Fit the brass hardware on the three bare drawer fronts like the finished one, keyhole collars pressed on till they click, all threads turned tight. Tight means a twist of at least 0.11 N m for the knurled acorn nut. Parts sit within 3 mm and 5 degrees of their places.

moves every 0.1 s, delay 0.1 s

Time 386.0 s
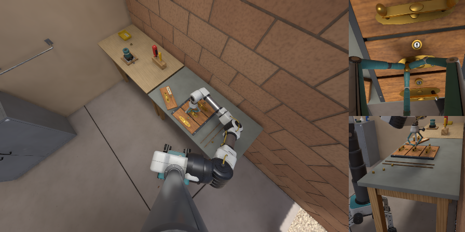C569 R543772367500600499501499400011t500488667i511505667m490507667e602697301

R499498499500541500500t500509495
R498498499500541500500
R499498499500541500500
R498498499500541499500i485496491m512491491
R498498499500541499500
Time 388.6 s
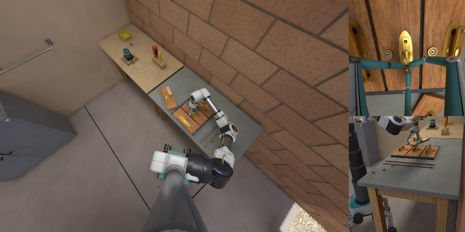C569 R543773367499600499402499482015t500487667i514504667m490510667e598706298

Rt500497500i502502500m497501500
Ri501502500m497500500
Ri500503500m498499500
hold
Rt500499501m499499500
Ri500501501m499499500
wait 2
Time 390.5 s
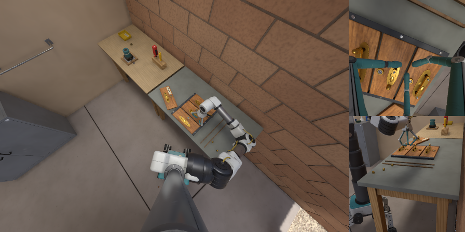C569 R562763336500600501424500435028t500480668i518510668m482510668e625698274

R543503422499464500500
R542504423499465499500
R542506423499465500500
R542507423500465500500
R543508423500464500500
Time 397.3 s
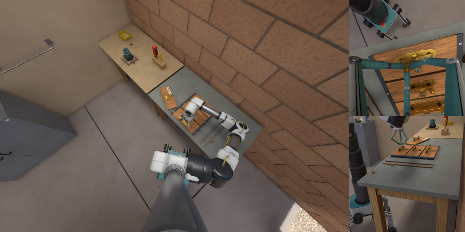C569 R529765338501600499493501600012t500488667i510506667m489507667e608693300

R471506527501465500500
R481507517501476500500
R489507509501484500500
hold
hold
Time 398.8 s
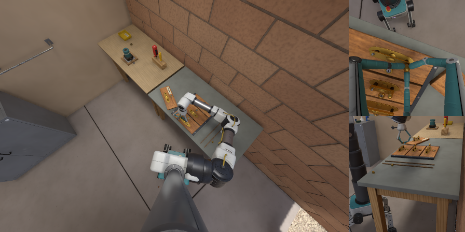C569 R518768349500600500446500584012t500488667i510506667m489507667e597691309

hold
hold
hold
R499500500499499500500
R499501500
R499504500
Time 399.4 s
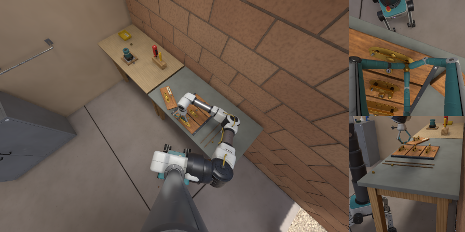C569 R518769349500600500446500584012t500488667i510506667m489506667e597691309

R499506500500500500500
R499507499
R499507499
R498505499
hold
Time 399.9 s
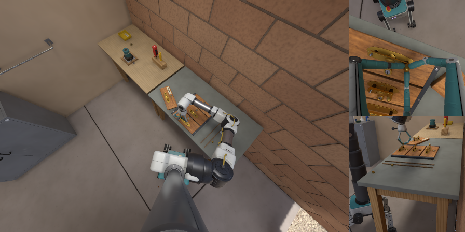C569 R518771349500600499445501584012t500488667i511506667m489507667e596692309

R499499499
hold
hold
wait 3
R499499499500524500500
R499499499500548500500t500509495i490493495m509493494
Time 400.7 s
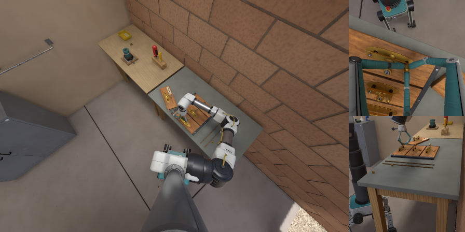C569 R518771349500600499448501586012t500488667i511505667m489507667e596692309

R499499499500569500500t500510494i488493494m511492493
R499499499500577499500i488493493e497520489
R499499499500580499500t500510494
R499499499500582499500
R499499499501582499500e494523487
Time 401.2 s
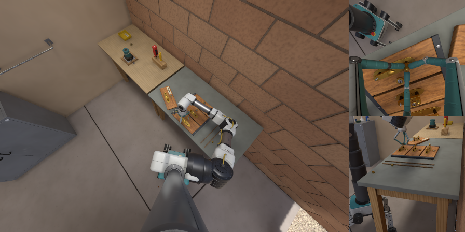C569 R518772349500600499540501592011t500488667i511505667m489507666e595699305

R499499499500582499500
R499499499500582499500
R499499499500583499500e491525486
R499499499500583499500
R499499499500583499500e493518489
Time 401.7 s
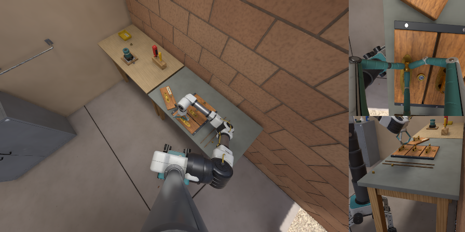C569 R518771349500600499600500509011t500488667i511505667m489507667e592708300

R499499499500582499500e497509494
R499499499500582499500e499504496
R499499499500582499500e501501499
R499499499500582499500e501501499
R499499499500582499500e501500499
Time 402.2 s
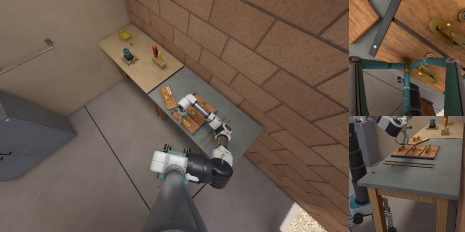C569 R518771349500600499564499423011t500488667i511505667m489507667e590710299

R499499499500582499500e501499499
R499500499500583499500e501500499
R499500499500583499500e502499500
R499500499500583499500e501500499
R499499499500582499500e500502498
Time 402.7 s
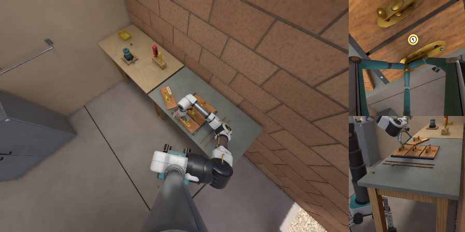C569 R518772349500600499453499412011t500488667i511505667m489507666e590710299

R499499499500582499500e501501499
R499500499500582499500e499505497
R499500499500583499500
R499500499500579499500t500507496i491495495m508493495
R499500499500561499500t500503499i497498499m503497499
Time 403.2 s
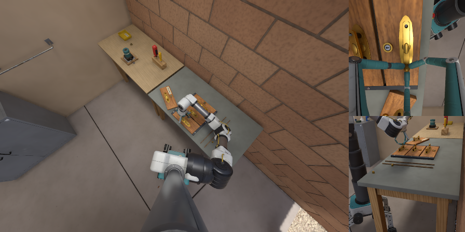C569 R518771349500600499400500499011t500488667i510506667m489507666e589713297

R499500499500535500500t500499500i501500500m500500501
R499499499501495500500t500499500m499501500
R499499499501459500500t500498500i502501500m498501500
R499499499501434500500t500498500i502501500
R499499500500421500500t500497500i502501500m498501500
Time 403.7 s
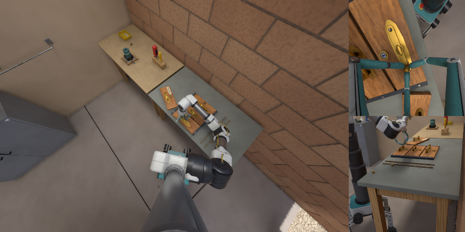C569 R518771349500600500400500496017t500485667i513507667m487508667e590712298

R499499500500417500500i502502500
R499499500500415500500
R499498499500415501500
R499499499500415501500
R500499499499415501500
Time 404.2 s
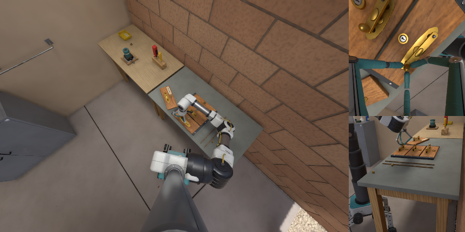C569 R518771349500600500458500409021t500483667i515508667m486509667e594702303

R499499499500414500500
R499498499500414500500
R499498499500414500500
R499498499500414501500
R499499500500415501500
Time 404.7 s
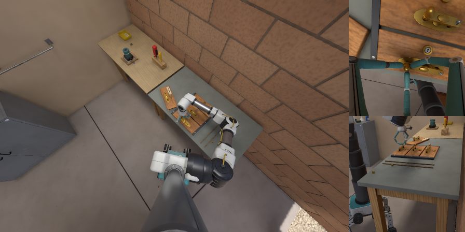C569 R518771349500600500564499423021t500483667i515508667m486509667e596693308

R499499499500415501500
R499499499500415500500
R499499499500414500500
R499498499500414500500
R499498500500414501500e502485505
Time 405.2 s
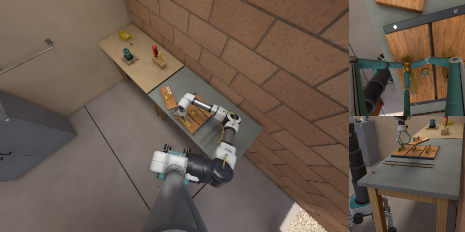C569 R518771349500600500597500523021t500483667i515508667m486509667e597686312

R499499499499414501500
R499499500500414501500
R499499499500414500500
R499498500500414500500
R499498499500414500500
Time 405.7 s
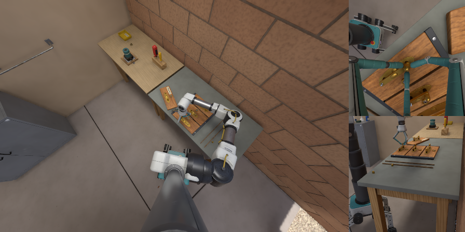C569 R518771349500600500521500598021t500483667i515508667m486509667e597680314

R499499499500414500500
R499499499500419501500t500502500i498499500m502499500
R499499499500439500500t500504500i496498500m504497500
Rt500504500
R499499499500484500500t500504500i496498500m500500501
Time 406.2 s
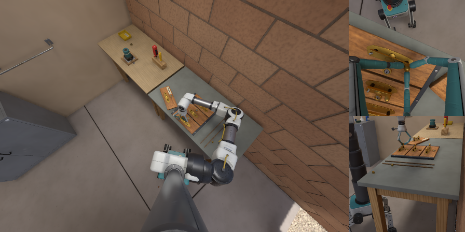C569 R518771349500600500434500575014t500487667i512507667m488507668e597675316

R499499499t500501500i501500500m499501500
Rt500503498i496497497m506497497
Rt500506496i492495495m510494495
Rm508495495
Rt500506496i491495495m508495495
Rm509495495
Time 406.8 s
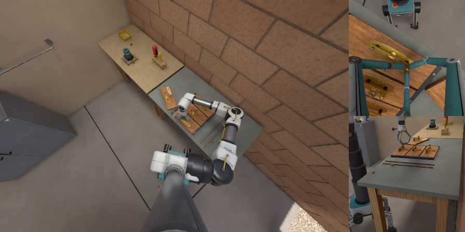C569 R518771349500600500431500572011t500489666i511506667m489506667e597675316

hold
Rt500506497i491495495
Ri490495495
Rm510495494
Rt500507496i490494494
R499499499500504500500m511494494
R499499499500524500500i489494494
R499499499500548499500
R499499499500568499500t500508496
R499499499500578499500i488494493m512493493
R499499499500582500500t500508495
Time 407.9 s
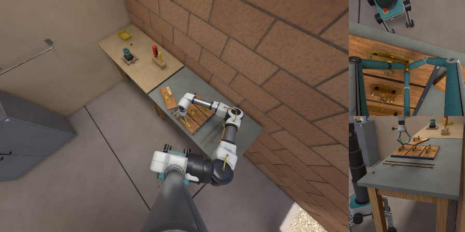C569 R518771349500600499461500592011t500489666i511506667m489506667e597677315

R499499499500583500500i487493492m513493492
R499499499500584500500
R499499499500584499500i487493493
R499499499500584499500
R499499499500584499500
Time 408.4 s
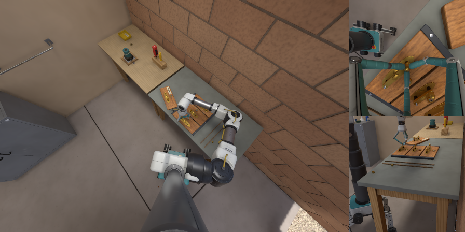C569 R518771349500600499563501578011t500489666i511506666m489506667e597682313

R499499499500584499500e502520490
R499499499500584500500
R499499499500584499500
R499499499500584499500
R499499499500584499500
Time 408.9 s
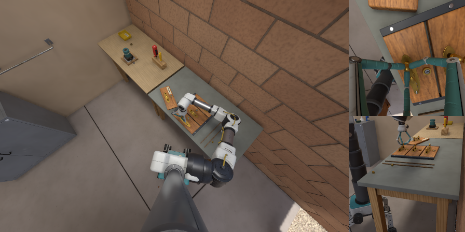C569 R518771349500600499598500480011t500489666i511506666m489506667e597689310

R499499499501584499500
R499499499501584499500
R499499499500584499500
R499499499500584500500
R499499499500584500500
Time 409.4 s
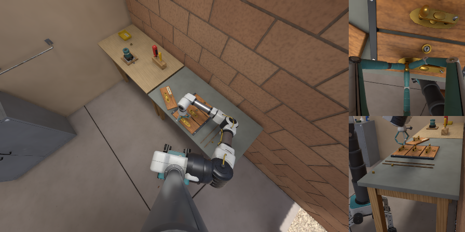C569 R518771349500600499527499404011t500489666i511506666m489506667e596696306

R499499499500584499500e493525486
R499499499500584499500
R499499499500584499500
R499499499500584499500
R499499499500584499500
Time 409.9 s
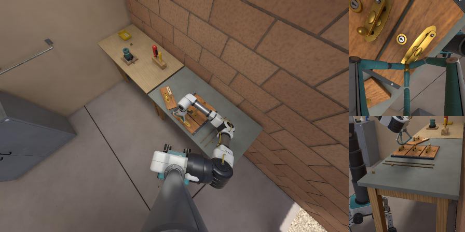C569 R518771349499600499420499440011t500489666i511506667m489506667e592707300

R499499499500580499500t500506497i490496494m510495494
R499499499500562499500t500502499i496498498m504498498
R499499499500536499500t500499500i501500500m499500500
R499499499500495499500t500499500m499501500
R499499499500460500500t500498500i502501500m498501500
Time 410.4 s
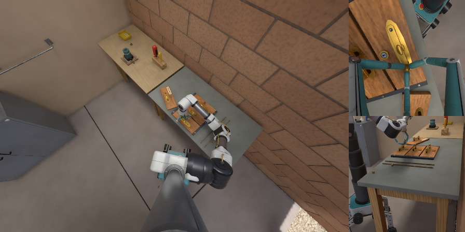C569 R518771349500600499402500519014t500487666i512506667m488507667e589713297

R499499500501434500500t500498500i502501500m498501500
R499499499500421500500t500498500i502501500
R499500499500416500500i501501500
R499499499500415500500t500499500i501501500m499500500
R499499499500415501500t500499501
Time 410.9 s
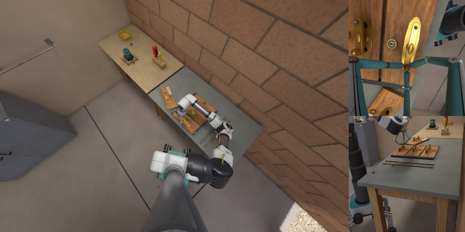C569 R518771349500600500415500448019t500485666i514507667m486508667e592707301

R499499500500415501500t500498501
R499499500500415501500m500501500
R499499499500414501500
R499499499500414500500e506481509
R499499499500414500500
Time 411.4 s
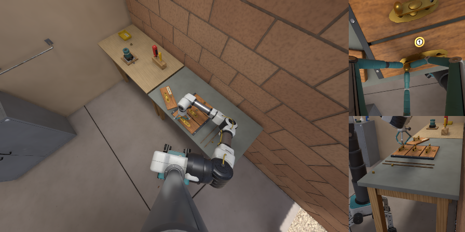C569 R518771349500600500521500402021t500483667i515508667m485509668e596696307

R499499499500414500500
R499499499500415500500
R499499499500415501500
R499499499500415501500
R500499500500414501500
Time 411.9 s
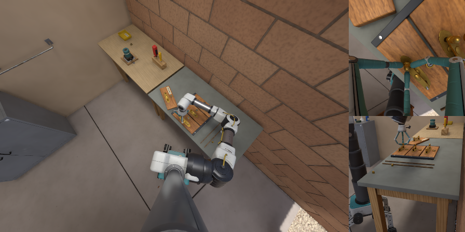C569 R518771349500600500597500475021t500483667i515508667m485509668e597688310

R500499499500414500500
R500499500500414500500
R499499499500414500500
R499499499500414500500
R498499499500414501500
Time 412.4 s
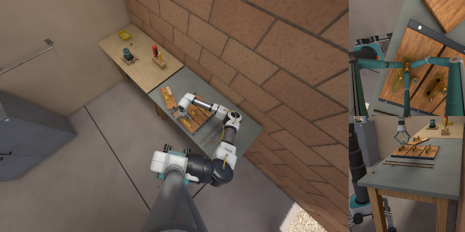C569 R518771349500600500564500577021t500483667i515508667m485509668e597681313

R499499499499414500500
R499499499499414500500
R499499500500415500500
R498499500500419501500t500502500i498499500m502498500
R499499499500439501500t500504500i496498500m504497500
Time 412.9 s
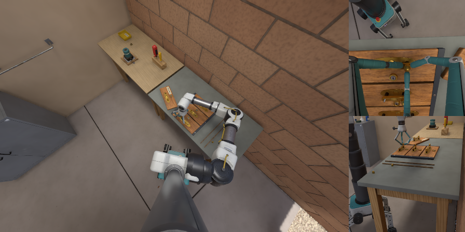C569 R518771349500600500459500591021t500483667i515508667m486509668e597676315

R499499499500463500500t500504500m504497500
R499499499t500504500i496498500m504497500
Rt500500501i499500500m501500499
Rt500503497i495497497m506497496
Rt500508495i491494494m511495493
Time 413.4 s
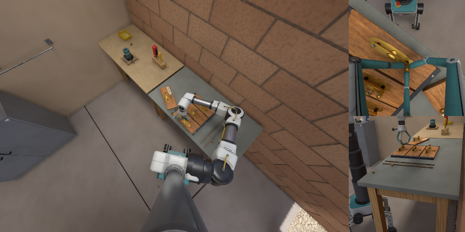C569 R518771349500600499425500566014t500487668i512507668m488506668e597674316

Rt500511493i487492492m514493492
Rt500509495
hold
hold
R499499499500525500500m513493492
R499499499500549500500
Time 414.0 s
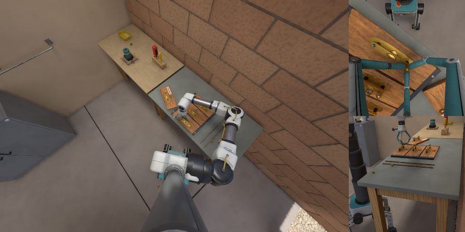C569 R518771349500600499425500566011t500489665i511506667m489506667e597674316

R499499499500571500500
R499499499500580499500
R499499499500583499500
R499499499500585499500
R499499499500585499500
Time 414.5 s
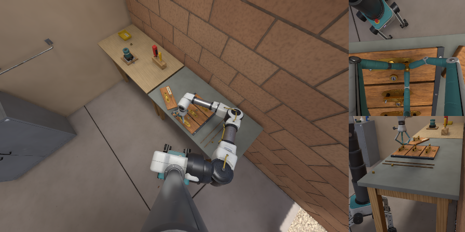C569 R518771349500600499506501600011t500489665i511506667m489506667e597679314

R499499499500585499500e502519491
R499499499500585499500
R499499499500585499500t500507497i487494492
R499499499500585499500
R499499499500585499500
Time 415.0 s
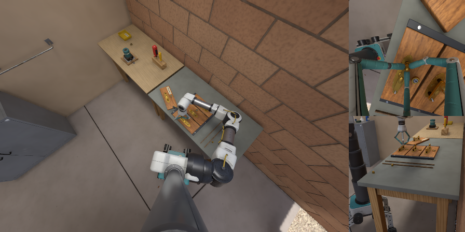C569 R518772349500600499587500549011t500489665i511506667m490506667e597685312

R499499499501586499500
R499499499501586499500
R499499499501586499500
R499499499500585499500
R499499499500585499500
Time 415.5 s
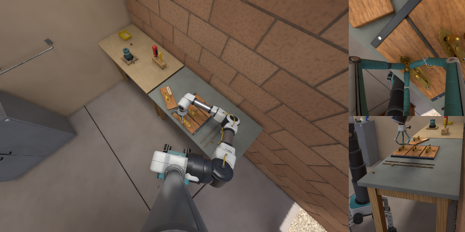C569 R518772349500600499576500435011t500489666i511506667m489506667e596693308

R499499499500585499500
R499499499500585499500
R499499499501585499500
R499499499500585499500i486495492m514493491
R499499499500585499500e492526485
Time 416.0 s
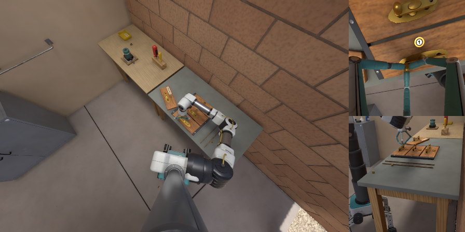C569 R518772349500600499475499403011t500489666i511506667m489506667e595701304

R499499499500585499500
R498499499500585499500
R499499499500585499500
R499499499500582499500t500505498i489496494m511495494
R499499499500563499500t500502499i496498498m504498498
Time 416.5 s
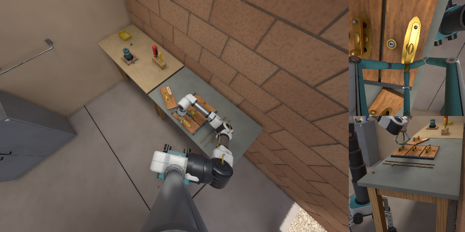C569 R518772349500600499402500479011t500489666i511506667m489506667e590711299

R499499499500537499500t500499500i501500500m500500501
R499499499501496500500t500499500i501501500m499500500
R498499499501459500500t500498500i501501500m498500500
R499499499501433500500t500498500i502501500m498501500
R499499499500421500500t500498500i502501500m498502500
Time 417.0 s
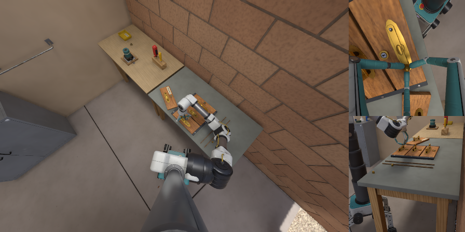C569 R518772349500600500400500498016t500486666i512507667m487507668e591710299

R499500500500417500500t500498499m499501499
R499499500500416500500t500499500i501501500m499501499
R499499499500415500500t500499501
R500499499500414500500
R499499499499414501500t500499501
